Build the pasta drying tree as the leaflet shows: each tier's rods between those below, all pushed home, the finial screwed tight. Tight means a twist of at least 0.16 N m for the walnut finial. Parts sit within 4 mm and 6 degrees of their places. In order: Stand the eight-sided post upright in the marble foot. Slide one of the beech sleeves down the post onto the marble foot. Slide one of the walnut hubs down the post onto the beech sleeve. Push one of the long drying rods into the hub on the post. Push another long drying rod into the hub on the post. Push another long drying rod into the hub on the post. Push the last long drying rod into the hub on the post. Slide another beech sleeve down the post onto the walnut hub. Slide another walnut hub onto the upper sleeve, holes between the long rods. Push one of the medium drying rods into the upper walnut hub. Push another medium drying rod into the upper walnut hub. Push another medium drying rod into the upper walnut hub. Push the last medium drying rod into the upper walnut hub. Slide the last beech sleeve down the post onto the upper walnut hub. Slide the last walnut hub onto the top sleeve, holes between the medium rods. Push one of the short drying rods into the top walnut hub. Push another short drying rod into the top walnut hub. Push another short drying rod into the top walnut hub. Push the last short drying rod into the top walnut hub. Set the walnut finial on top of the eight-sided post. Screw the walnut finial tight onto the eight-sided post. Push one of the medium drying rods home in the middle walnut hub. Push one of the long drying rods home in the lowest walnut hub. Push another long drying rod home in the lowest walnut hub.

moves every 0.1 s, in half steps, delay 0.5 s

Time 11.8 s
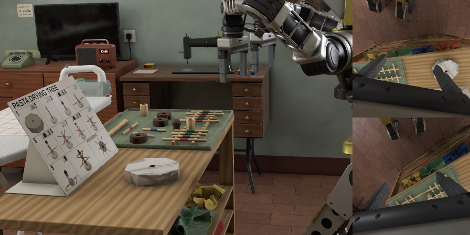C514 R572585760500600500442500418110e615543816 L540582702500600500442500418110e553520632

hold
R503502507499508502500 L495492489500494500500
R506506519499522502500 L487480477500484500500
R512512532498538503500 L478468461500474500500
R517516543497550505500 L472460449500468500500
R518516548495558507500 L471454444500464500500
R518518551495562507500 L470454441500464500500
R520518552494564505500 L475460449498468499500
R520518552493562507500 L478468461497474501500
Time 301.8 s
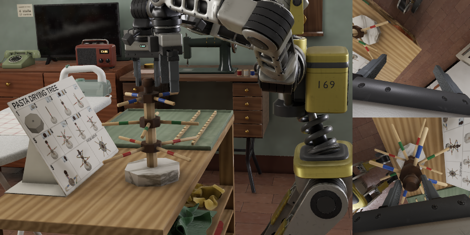C514 R475578667500600500402500520046e516537725 L492566598500600500520500402110e543527550

R500500500500402500500
R500500500501422498500
R500500500501448498500e504490501
R500500500500470500479
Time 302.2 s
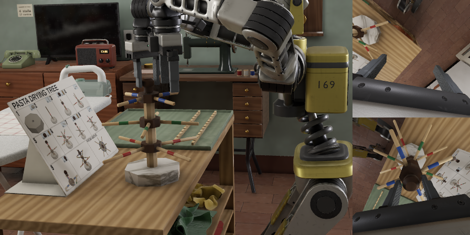C514 R475578667500600500420500440046e515539725 L492566598500600500520500402110e543527550

R500500500e504484501
R500502500500496500500e503492499
hold
R500502500500504500500
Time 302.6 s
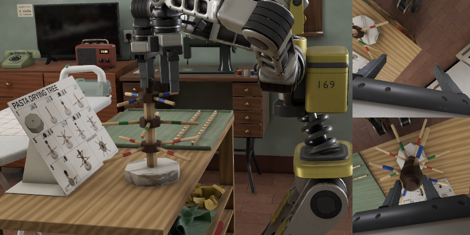C514 R475578667500600500474500403046e515541725 L492566598500600500520500402110e543527550

R500502500500528500500
R500502500500556500500
R500502500500586500500
R500502500500604500500
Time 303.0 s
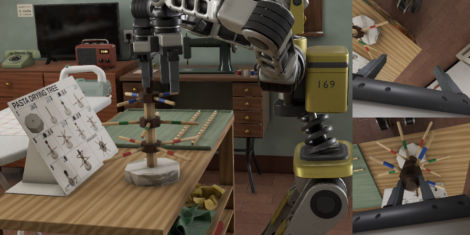C514 R475578667500600500483500401034e515538725 L492566598500600500520500402110e543527550

R500502500500612500500
R500502500500616500500
R500502500500616500500
R500502500500616500500
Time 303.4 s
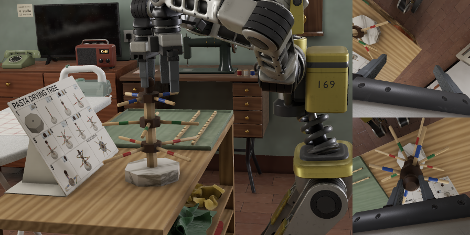C514 R475578667500600501448501415034e516537725 L492566598500600500520500402110e543527550

R500502500500616500500
R500502500502614501500
R500502500502614501500
R498502499500616500500e509480497
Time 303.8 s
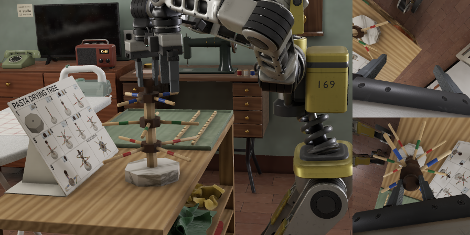C514 R475578667500600500404501472034e516536725 L492566598500600500520500402110e543527550

R497502501500616500500
R499502502502616501500
R500502500502616501500
R500502500502616501500
